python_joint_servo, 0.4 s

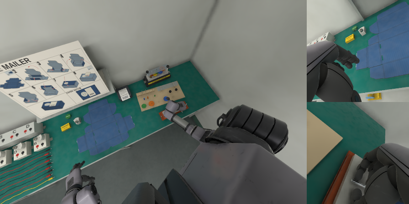R joints -18 5 89 -27 -90 122, 226 -411 836, 0 0 -100, -44 -90 0, 6, tips 15 31 109, 22 61 110, 5 43 74, -11 40 66, -27 37 60. L joints -20 24 124 14 -65 14, 381 347 1005, 0 0 -100, -100 0 0, 96, tips 15 12 123, 26 -105 124, 5 -106 125, -16 -106 122, -40 -102 103. Torso joints 641. Base. Camera 197 -42 1728, 24 -27 -93, -74 -67 0
right.servo_j([-0.307, 0.094, 1.548, -0.473, -1.563, 2.127])
right.gripper.move(0.006)
right.move_thumb(0.015, 0.031, 0.109)
right.move_index(0.022, 0.061, 0.110)
right.move_middle(0.005, 0.043, 0.074)
right.move_ring(-0.011, 0.040, 0.066)
right.move_little(-0.027, 0.037, 0.060)
left.servo_j([-0.345, 0.411, 2.162, 0.243, -1.143, 0.247])
left.gripper.move(0.096)
left.move_thumb(0.015, 0.012, 0.123)
left.move_index(0.026, -0.105, 0.124)
left.move_middle(0.005, -0.106, 0.125)
left.move_ring(-0.016, -0.106, 0.122)
left.move_little(-0.040, -0.102, 0.103)
torso.move(0.641)
base.move(0.000, 0.000, 0.000)

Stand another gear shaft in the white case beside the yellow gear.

right.servo_j([-0.369, 0.103, 1.730, -0.467, -1.674, 2.078])
right.move_thumb(0.016, 0.032, 0.109)
right.move_middle(0.005, 0.043, 0.073)
right.move_ring(-0.012, 0.040, 0.065)
left.servo_j([-0.346, 0.411, 2.162, 0.243, -1.143, 0.247])
